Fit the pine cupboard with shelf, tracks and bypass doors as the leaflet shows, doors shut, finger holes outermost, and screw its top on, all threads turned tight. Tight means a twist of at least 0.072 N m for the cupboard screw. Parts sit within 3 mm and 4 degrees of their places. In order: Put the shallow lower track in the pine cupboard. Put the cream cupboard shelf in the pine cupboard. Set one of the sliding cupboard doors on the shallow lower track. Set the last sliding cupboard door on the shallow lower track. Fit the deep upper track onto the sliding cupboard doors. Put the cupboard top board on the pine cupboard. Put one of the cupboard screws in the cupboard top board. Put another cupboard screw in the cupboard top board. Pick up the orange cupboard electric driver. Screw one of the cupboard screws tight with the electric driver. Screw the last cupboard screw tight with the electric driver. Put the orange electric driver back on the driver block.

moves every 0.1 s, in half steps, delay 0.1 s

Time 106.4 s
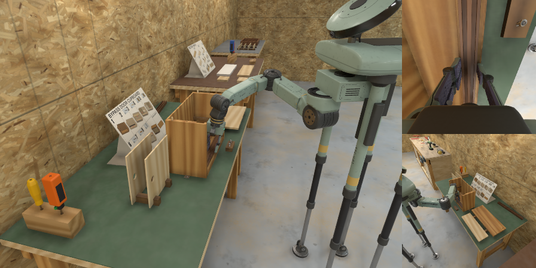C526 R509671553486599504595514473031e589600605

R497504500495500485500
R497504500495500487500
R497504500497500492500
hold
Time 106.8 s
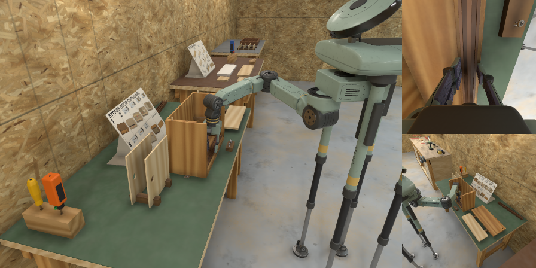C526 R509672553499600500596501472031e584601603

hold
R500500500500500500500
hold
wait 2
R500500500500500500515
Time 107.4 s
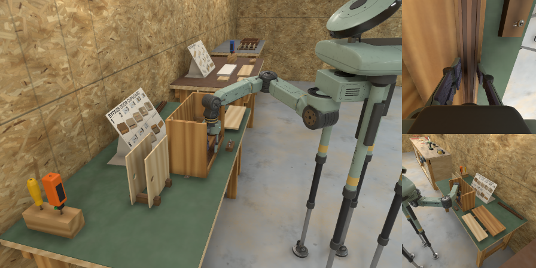C526 R509672553500600500596500472031e584602603

R500500500500500500514
hold
hold
hold
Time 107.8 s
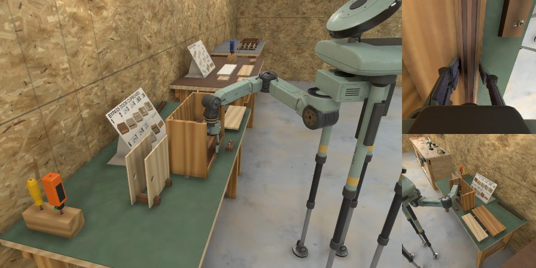C526 R509672553500600500596500472043e584602603

R500488500
R503470500
R517448497
R536432490
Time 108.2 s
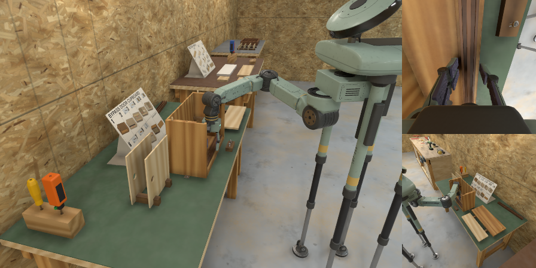C526 R509667553500600500596500472045e584600603

R556438484
R573454478500500500500
R564470481
R543482489
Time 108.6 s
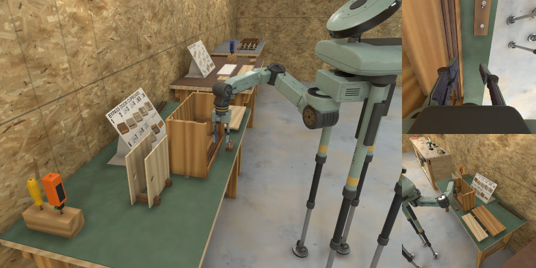C526 R522655549499600500596501472045e593592605

R525492493
hold
hold
hold
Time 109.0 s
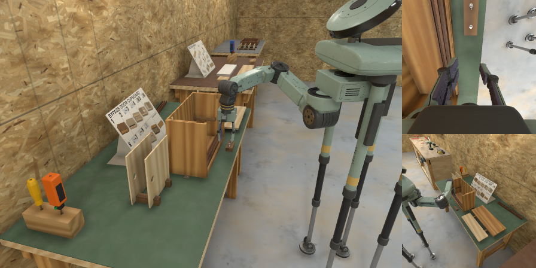C526 R527653548499600500596501472045e597591606

hold
B496502495
B487507483
B476514469
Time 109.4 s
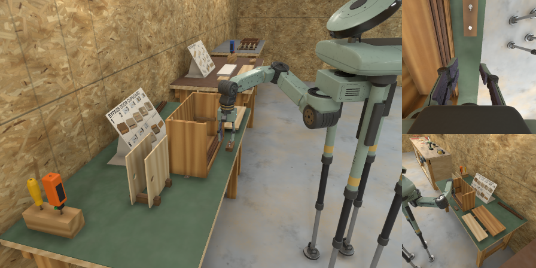C526 R528654549500600500596500471045e597591606

B467520457
B459525446
B453529438
B449531432
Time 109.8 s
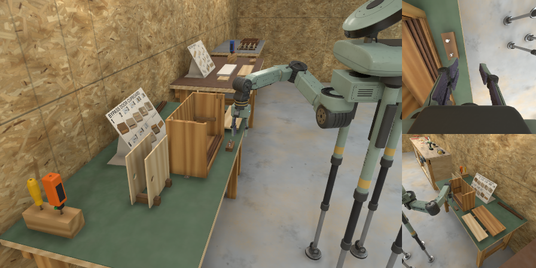C526 R548654562500600500591500458045e622591608

B446533429
B447533429
B450532432
B454529437
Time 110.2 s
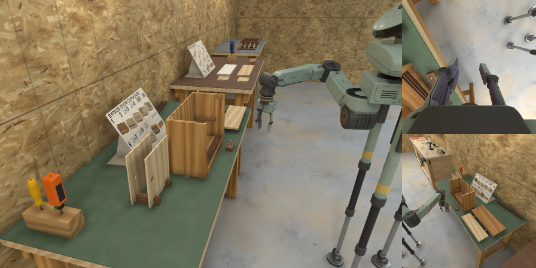C526 R582653575499600500580500440045e663591605

B460524446
B468519458
B477513470
B487507483
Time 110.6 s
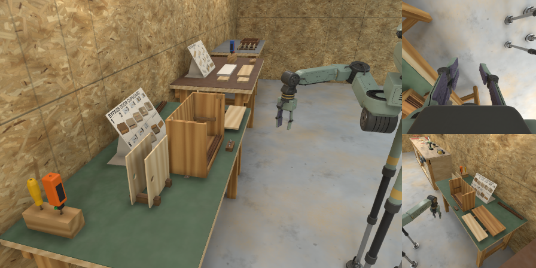C526 R607653580499600500570501428045e695591596

hold
hold
hold
hold
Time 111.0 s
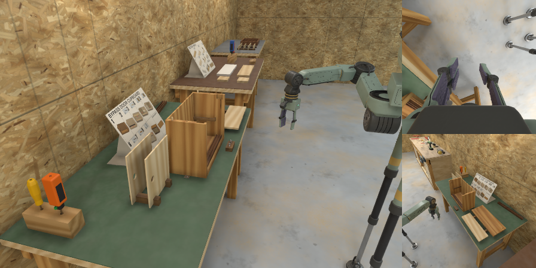C526 R610654581499600500568500427045e700591594

hold
hold
R495504512503498506487
R490506526508496512500
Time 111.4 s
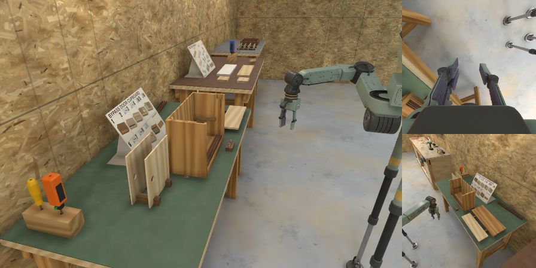C526 R610654581499600500569501427045e700591594

R483512542512494519500
R477516557518490528500
R469522578523488537500
R462524593527486544500
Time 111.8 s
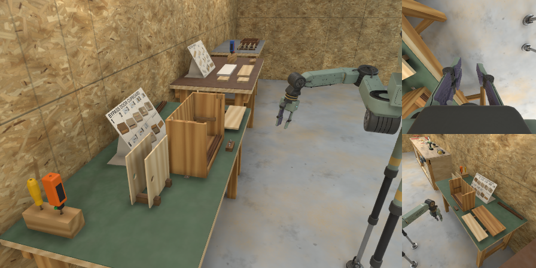C526 R606657591482598510571520432032e705595594

R457526602531482548500
R457528605533482553500
R456528609534482554500
R457526605534482554500
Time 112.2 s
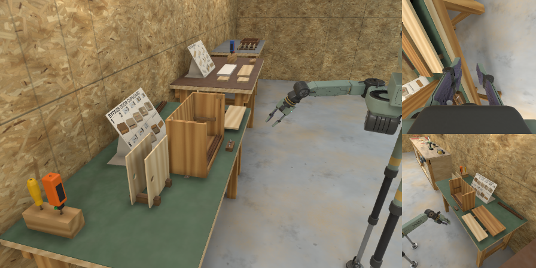C526 R596663613446581525564558450032e718611592

R457526605534482554500
R458528606534482554500
R462526596531484548500
R467522582526486543500
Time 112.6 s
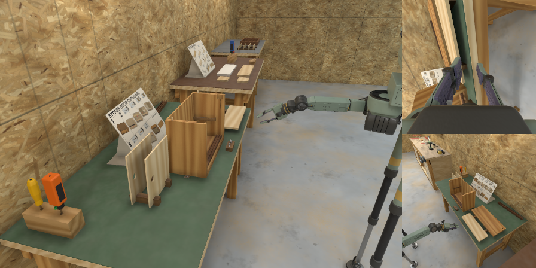C526 R587668636418547531541588475032e723634588

R473518565521490536500
R484512559518496528500e441402540
R488508551515496522500e437422532
R492504541512496517500
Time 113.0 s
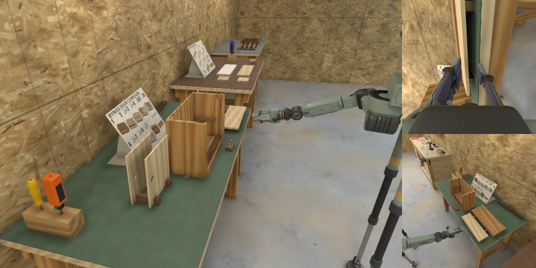C526 R581672649407522530520598491032e715625594

R491506527508496512500
R493504516504498507500
R497500506503500503500
hold
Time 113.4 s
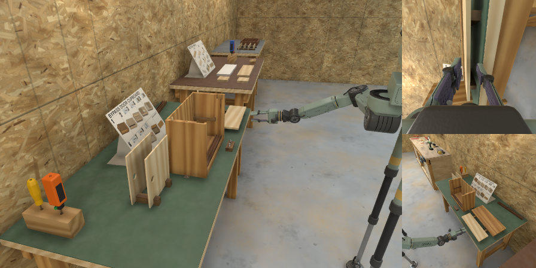C526 R580673654405512528512599496032e706622596

hold
R485500505
R471502508
R459502511
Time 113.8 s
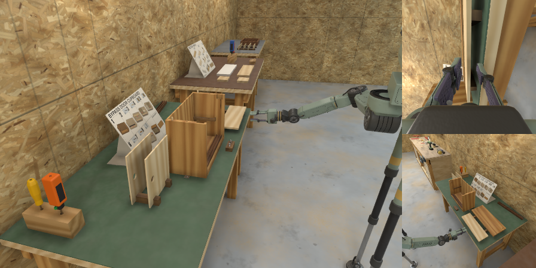C526 R578673655405512529512599496032e706623597

R452502513500498500500
R451502514
R451502514
R457502514500502500500
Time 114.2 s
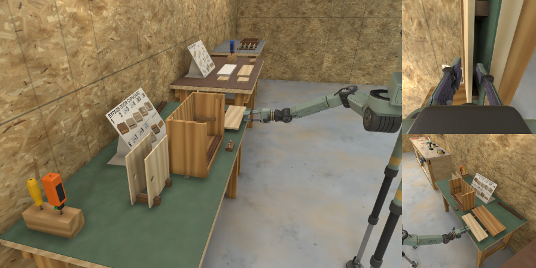C526 R567673658405512527512599497032e695623599

R461500513
R476494508
R490486502
R499488501
